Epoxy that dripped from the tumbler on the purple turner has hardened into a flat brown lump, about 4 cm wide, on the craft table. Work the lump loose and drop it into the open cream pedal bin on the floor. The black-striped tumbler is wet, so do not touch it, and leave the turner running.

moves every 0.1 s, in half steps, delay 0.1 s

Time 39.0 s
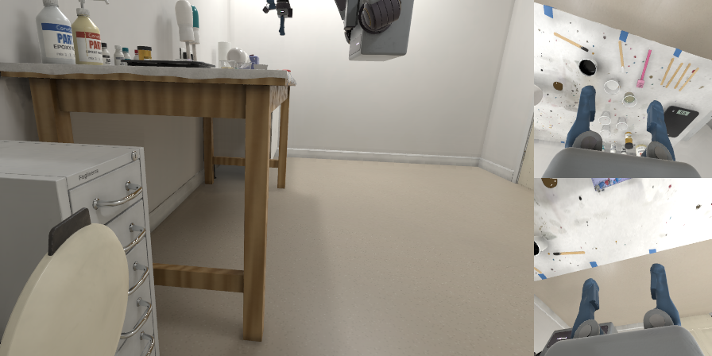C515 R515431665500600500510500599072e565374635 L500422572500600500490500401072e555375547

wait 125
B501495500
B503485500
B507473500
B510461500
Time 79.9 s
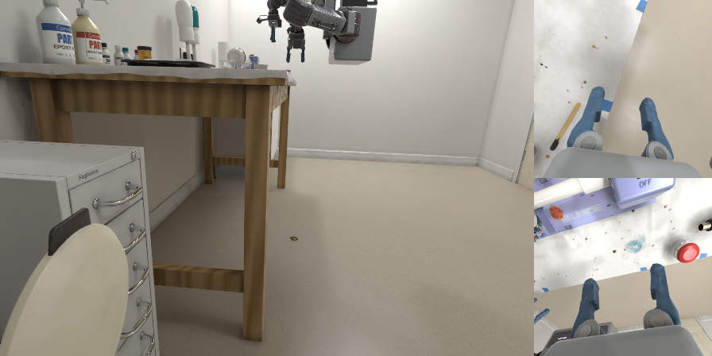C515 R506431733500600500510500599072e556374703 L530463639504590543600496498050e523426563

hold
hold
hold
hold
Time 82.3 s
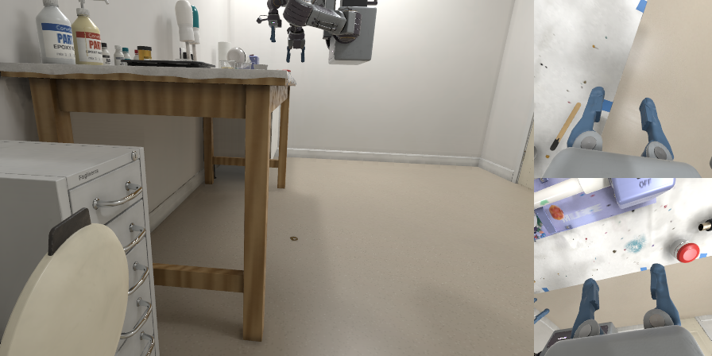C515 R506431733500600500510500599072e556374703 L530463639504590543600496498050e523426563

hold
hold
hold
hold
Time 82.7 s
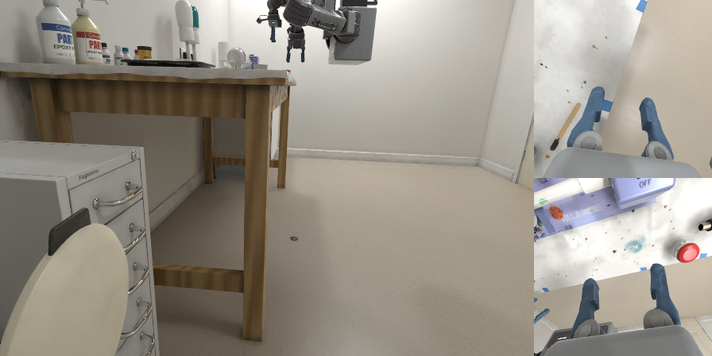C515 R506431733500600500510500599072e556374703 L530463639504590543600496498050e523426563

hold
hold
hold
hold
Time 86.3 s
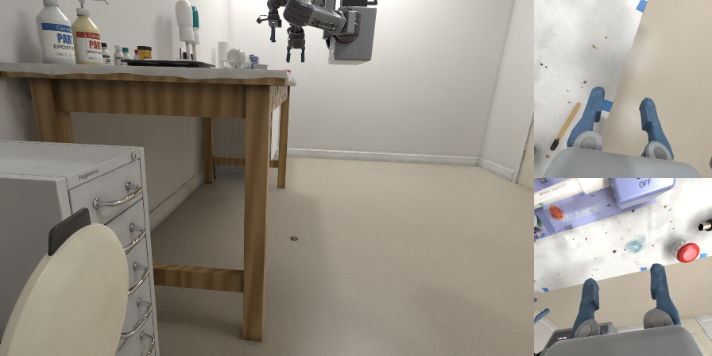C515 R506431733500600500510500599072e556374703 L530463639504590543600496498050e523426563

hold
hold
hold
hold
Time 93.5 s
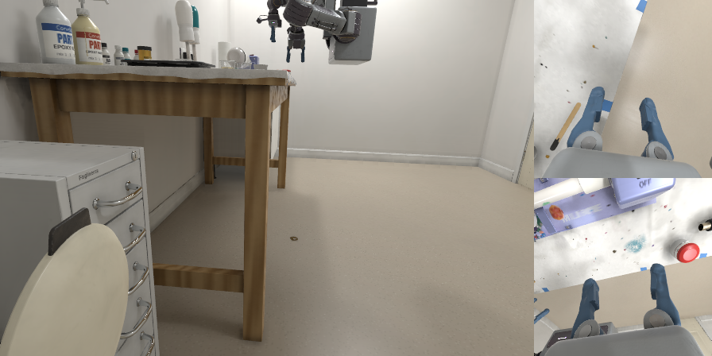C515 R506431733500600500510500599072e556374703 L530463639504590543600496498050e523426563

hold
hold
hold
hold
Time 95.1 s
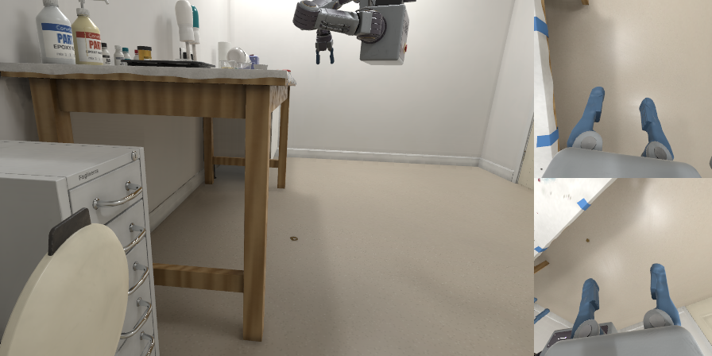C515 R580431745500600500546500589072e612374700 L568463650520590539592496461050e532426581

B481502475
hold
hold
hold
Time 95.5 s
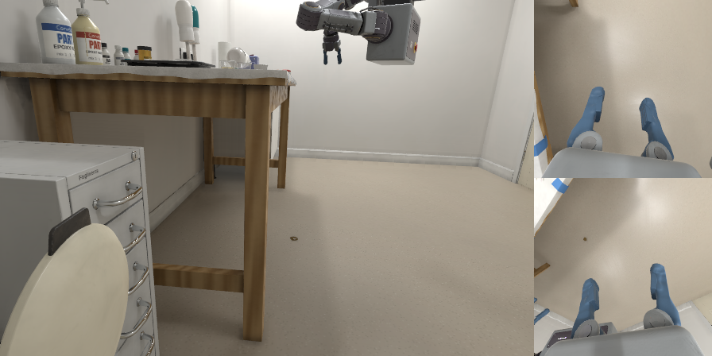C515 R593431744500600500552500585072e625374696 L575463650522590537590496456050e535426584

hold
hold
hold
hold
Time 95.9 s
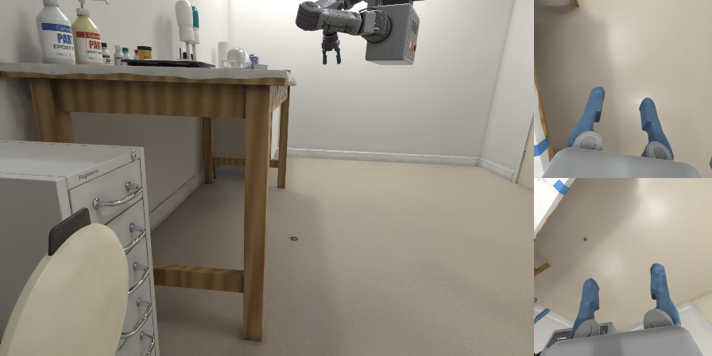C515 R592431745500600500552500586072e625374696 L574463650522590537590496456050e535426584

hold
hold
hold
L499502502
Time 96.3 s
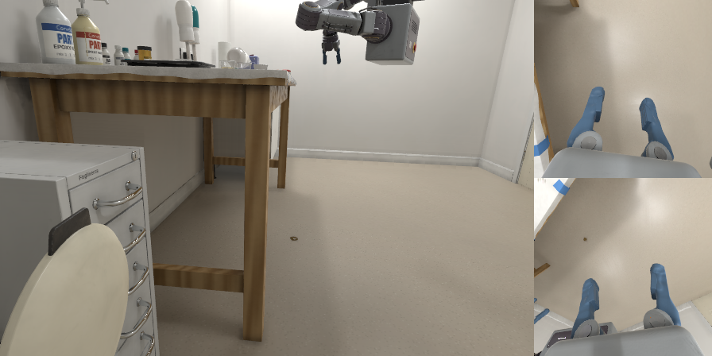C515 R592431745500600500552500586072e625374696 L574463650522590537590496456050e535426584

L497510503
L494522508e502506501
L485544517501502503500e499506497
L479564526500504504500e497504501
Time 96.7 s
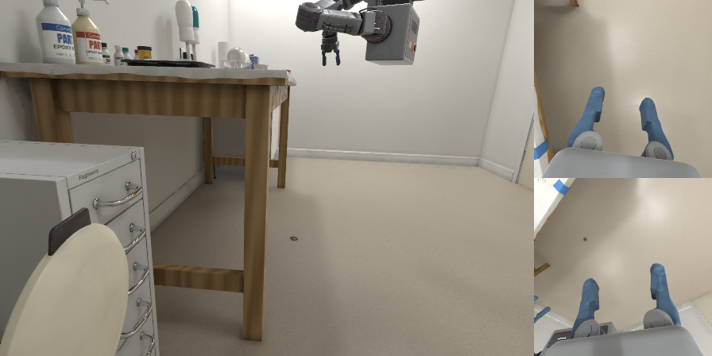C515 R592431745500600500552500586072e625374696 L573465651523590537590496456050e535427584

L473588529502502505500e500510500
L471606529504498506522e500522500
L473622521505490504500e504544491
L481628509506484501500
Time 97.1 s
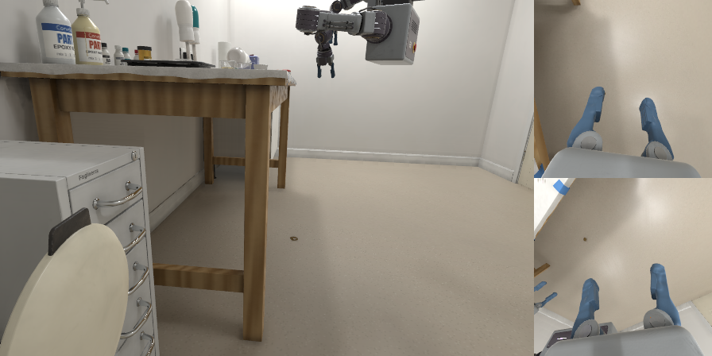C515 R592431745500600500552500586072e625374696 L569481656521590538589499455050e535429585

L486630496509478500500
L493628486509474500500
L494628475512470499500
L495626467512468499500e539580430
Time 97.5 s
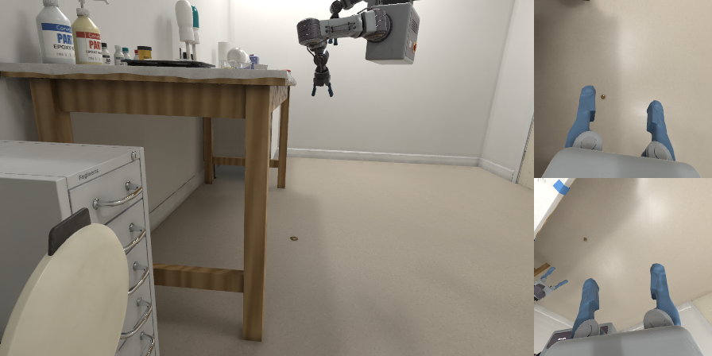C515 R592431745500600500552500586072e624374696 L567503656516588544594499466072e536441581

L491620454512464499500
L488612440513462500500
L483604426515460500500
L480602414515458500500
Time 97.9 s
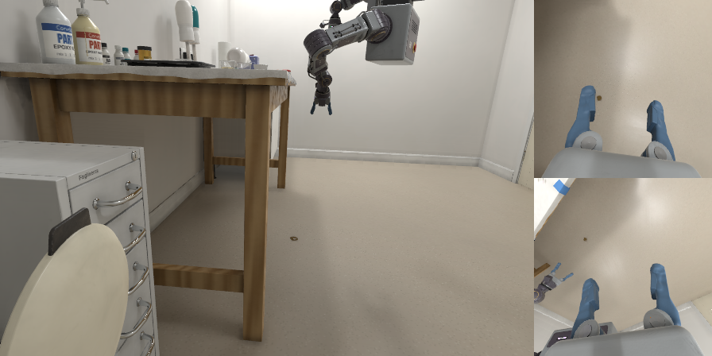C515 R592431745500600500552500586072e625374696 L565523649508585552599499486072e543453569

L479600407514456502500
L479598407516456503500
L480586414514462504500
L483574426514468504500
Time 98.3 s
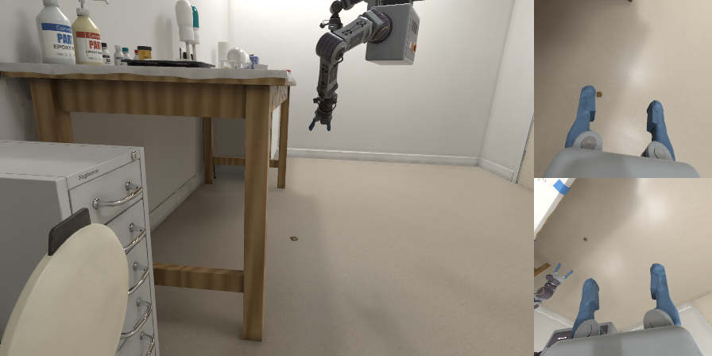C515 R592431745500600500552500586072e625374696 L562541634494580559599499511072e553457556

L488552446510476502500
L493536464507482503500
L495518482504490502500
hold
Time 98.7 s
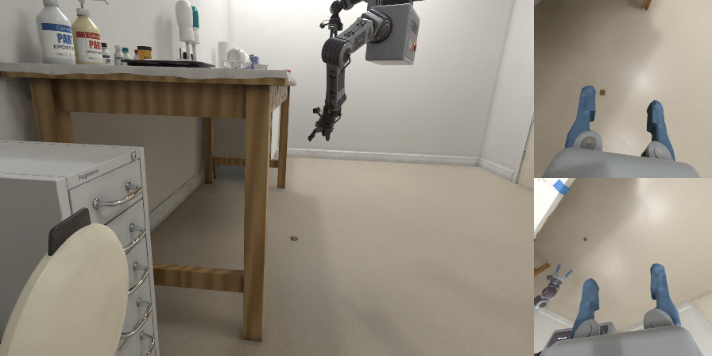C515 R592431745500600500552500586072e625374696 L560550625484577562597500525072e558460553

hold
L500500500
hold
hold
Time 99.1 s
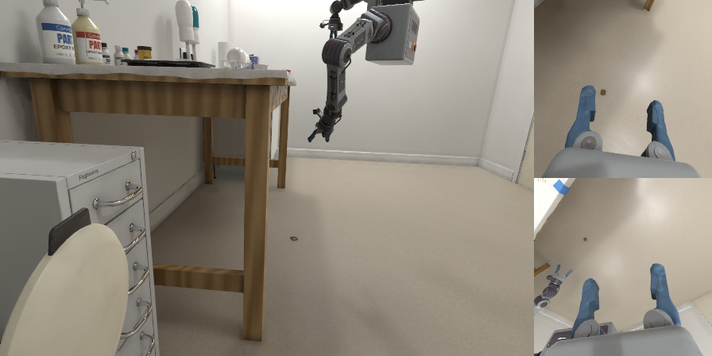C515 R592431745500600500552500586072e625374696 L560550624483577562597500526072e558461553

hold
hold
hold
hold
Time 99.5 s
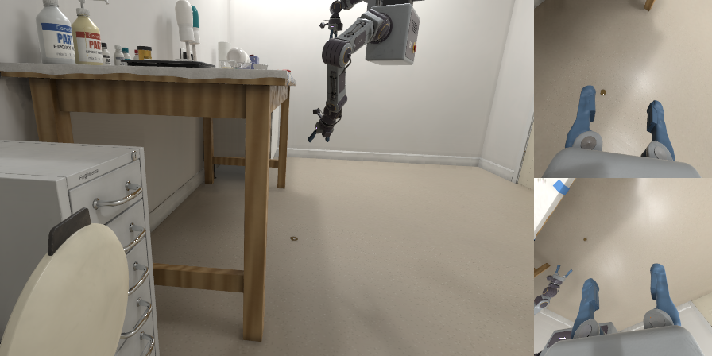C515 R592431745500600500552500586072e625374696 L560550624483577562597500526072e558461553

R500502500 L500504500
R500508500e500508500 L500508500e506510496
R500516500e500516500 L500516500e506518496
R500524500e502526501 L500524500e504526495
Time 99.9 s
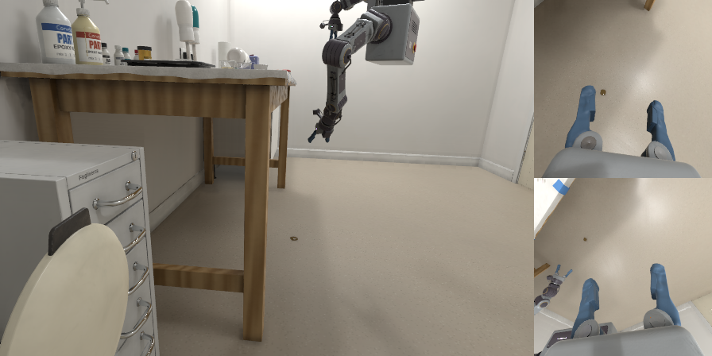C515 R592432745500600500552500586072e624375696 L560551624483577562597500526072e558461553

R500532500e502532501 L500532500e501532498
R500540500e502540501 L500540500e500540500
R500548500e500548500 L500546500e500546500
R500554500e498552499 L500554500e499554502
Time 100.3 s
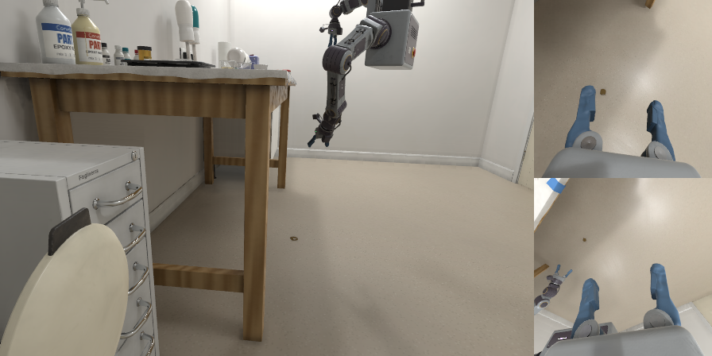C515 R592438745500600500552500586072e625380696 L560557624483577562597500526072e559467553

R500560500e495556497 L500560500e500558504
R500562500e493556497 L500562500e500560504
R500560500e495556496 L500560500e501558503
R500556500e497554497 L501558498e501556503
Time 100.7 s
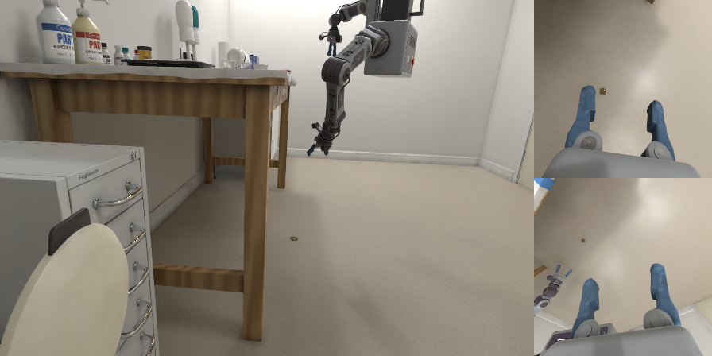C515 R592448745500600500552500586072e624389696 L560567624483576562597500526072e559476553

R500554500e498552499 L501554498e500554500
R500552500e498552499 L500552500e500552500
R500550500e502550501 L500548500e500550500
R500550500e500550500 L500550500e500550500
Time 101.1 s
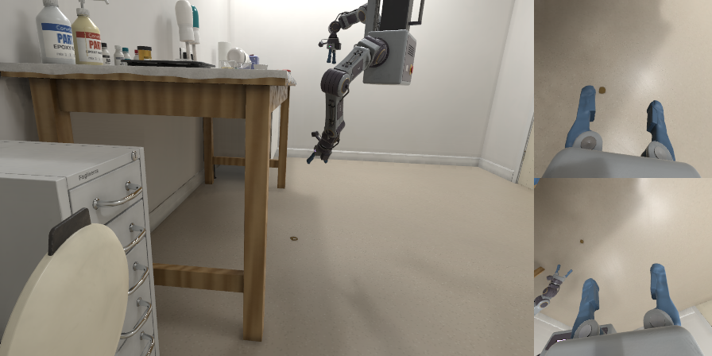C515 R592458745500600500552500586072e623398696 L560577624483576562597500526072e559486553

R500548500e502550501 L500550500e500550500
R500548500e502550501 L500550500e500550500
R500552500e500552500 L500552500e500552500
R500552500e500552500 L500550500e500550500
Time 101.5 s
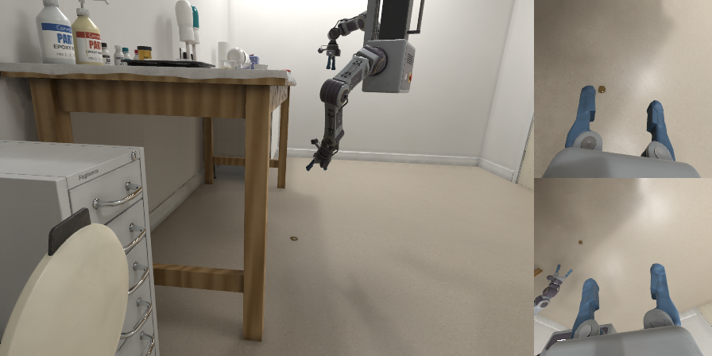C515 R592466745500600500552500586072e624407696 L560585624483577562597500526072e559495553

R501552498e500552500 L500550500e500550500
R500552500e500552500 L500552500e500552500
R500552500e500552500 L500552500e500552500
R500552500e500552500 L500552500e500552500
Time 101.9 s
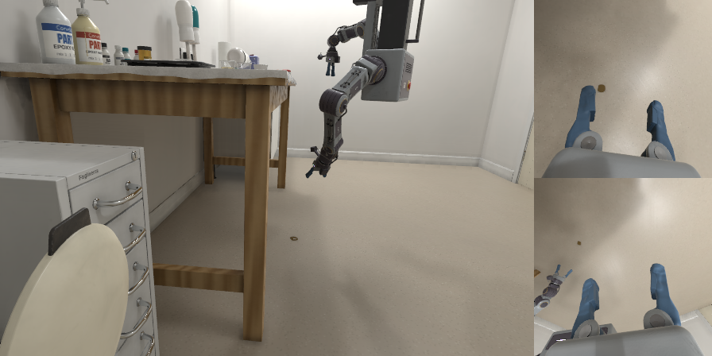C515 R592475745500600500552500586072e623416696 L560594624483577562597500526072e559503553

R500550500e502552501 L500550500e500550500
R500552500e500552500 L500554500e500554500
R500552500e500552500 L500554500e500552500
R500552500e500552500 L500552500e500552500
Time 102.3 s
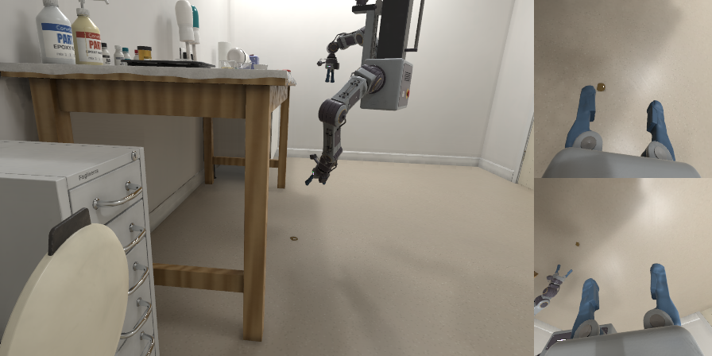C515 R592484745500600500552500586072e624425696 L560603624483577562597500526072e559512553

R500550500e500552500 L500550500e501550498
R500552500e500552500 L500552500e500552500
R500552500e500552500 L500552500e500552500
R500550500e502552501 L500550500e500550500
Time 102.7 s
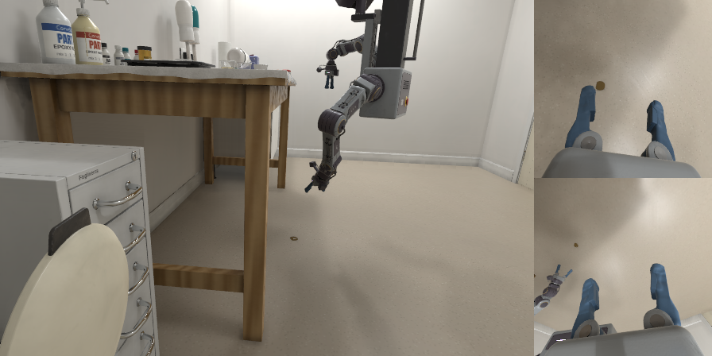C515 R592493745500600500552500586072e623434696 L560612624483577562597500526072e559521553

R500552500e500552500 L500550500e500550500
R500552500e500552500 L500552500e500552500
R500554500e498552499 L500554500e500554500
R500550500e502552501 L500550500e501550498
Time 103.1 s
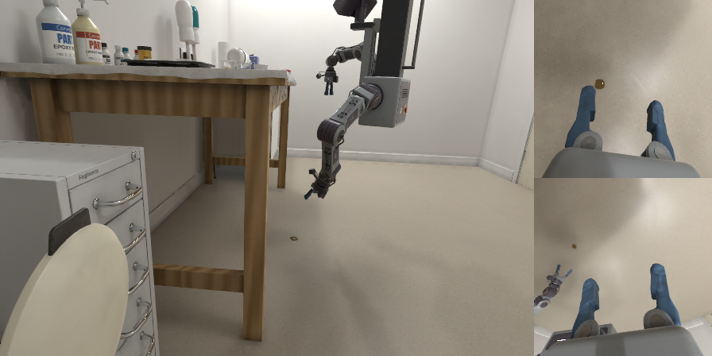C515 R592502745500600500552500586072e623443696 L560621624483577562597500526072e559530553

R500552500e500552500 L500552500e500552500
R500550500e502552501 L500550500e500550500
R500552500e500552500 L500552500e500552500
R500552500e500552500 L500552500e500552500
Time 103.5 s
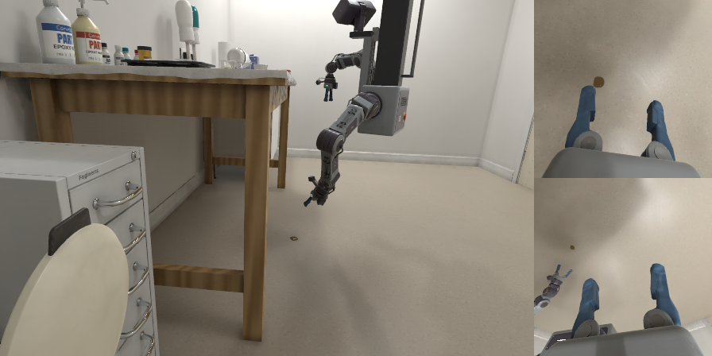C515 R592511745500600500552500586072e623452696 L560630624483577562597500526072e559539553

R500554500e500552500 L500554500e500552500
R500552500e500552500 L500552500e500552500
R500552500e500552500 L500552500e500552500
R500550500e500552500 L500550500e500550500
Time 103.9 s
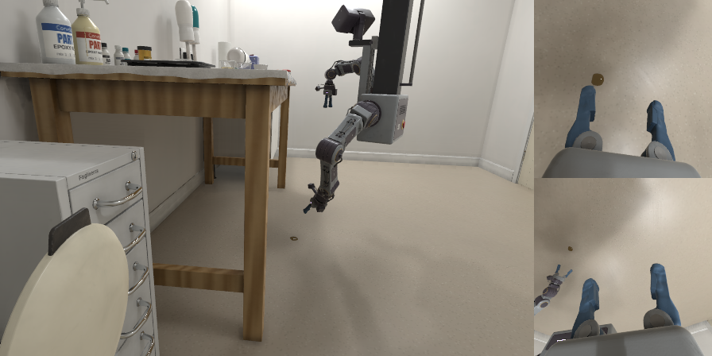C515 R592521745500600500552500586072e624463696 L560640624483576562597500526072e559551553

R500548500e502550501 L500548500e499548497
R500542500e505548503 L500542500e500544496
R500534500e509542504 L500534500e499538493
R500526500e507532503 L500526500e500530496
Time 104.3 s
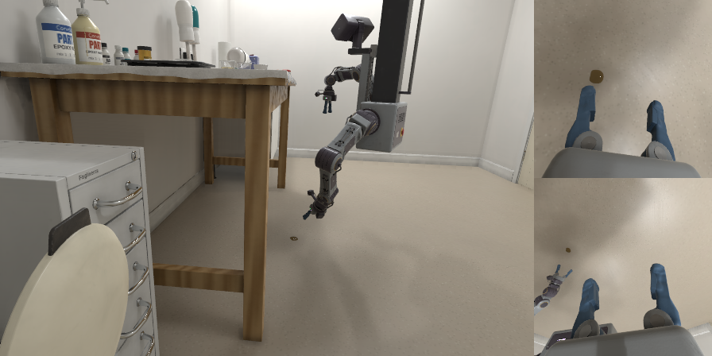C515 R592528745500600500552500586072e624470696 L560647624483577562597500526072e559557553

R500518500e504520502 L500518500e499520497
hold
hold
hold
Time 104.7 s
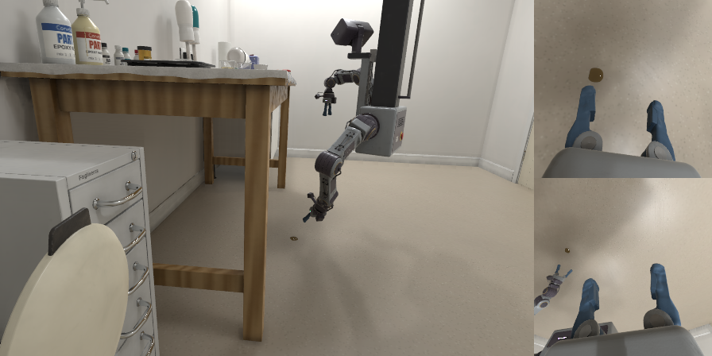C515 R592531745500600500552500586072e625474696 L560650624483577562597500526072e559561552

L500502500
hold
hold
hold
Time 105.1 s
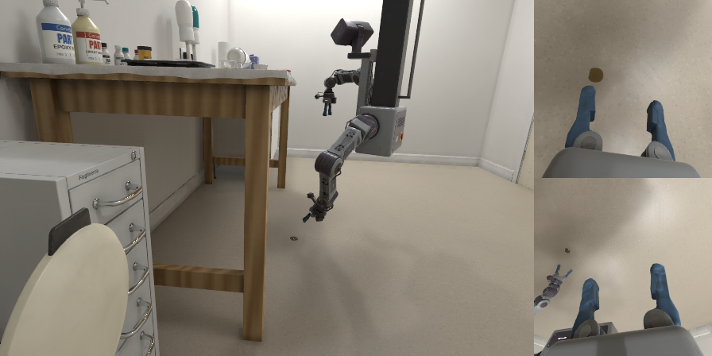C515 R592531745500600500552500586072e625474696 L560650624483577562597500526072e559561553

hold
hold
hold
hold
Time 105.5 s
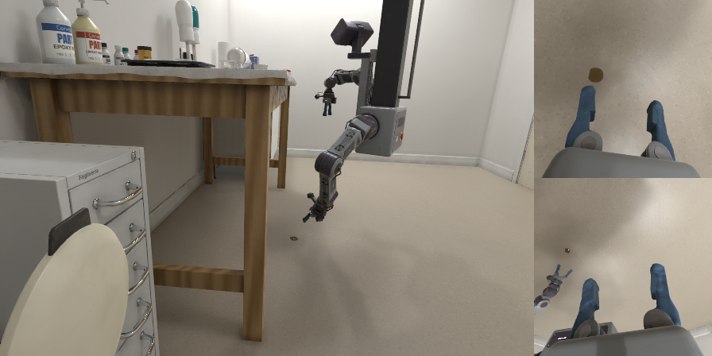C515 R592531745500600500552500586072e625474696 L560650624483577562597500526072e559561553

hold
hold
hold
hold
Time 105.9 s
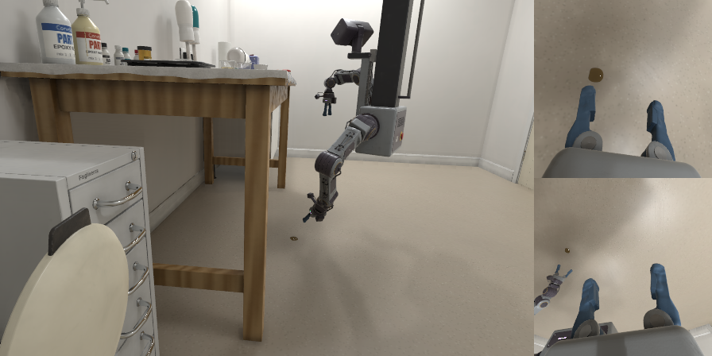C515 R592531745500600500552500586072e625474696 L560650624483577562597500526072e559561553

hold
hold
hold
hold
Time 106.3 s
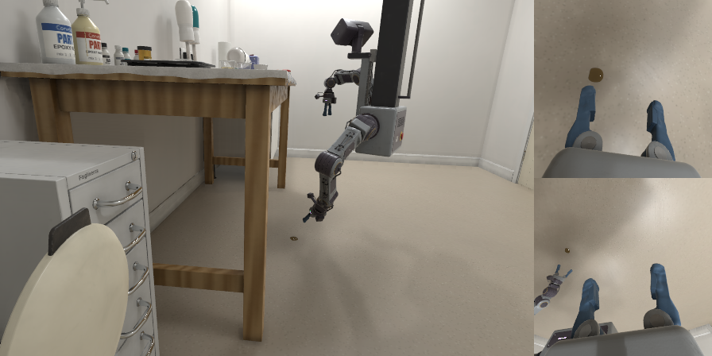C515 R592531745500600500552500586072e625474696 L560650624483577562597500526072e559561553

hold
hold
hold
hold
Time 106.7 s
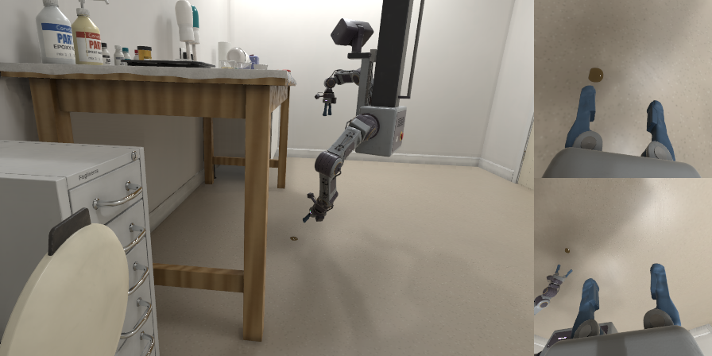C515 R592531745500600500552500586072e625474696 L560650624483577562597500526072e559561553

hold
hold
hold
hold
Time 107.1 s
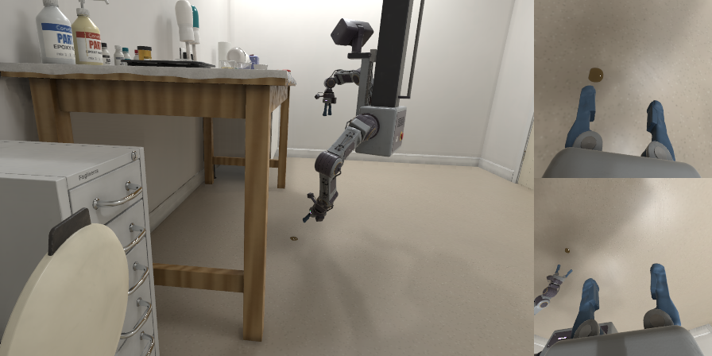C515 R592531745500600500552500586072e625474696 L560650624483577562597500526072e559561553

hold
hold
hold
hold
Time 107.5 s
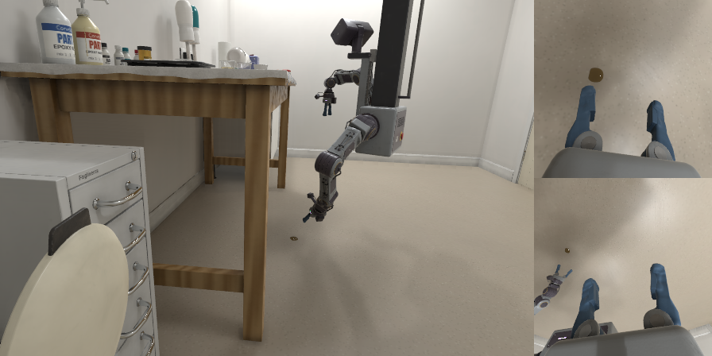C515 R592531745500600500552500586072e625474696 L560650624483577562597500526072e559561553

hold
hold
hold
hold
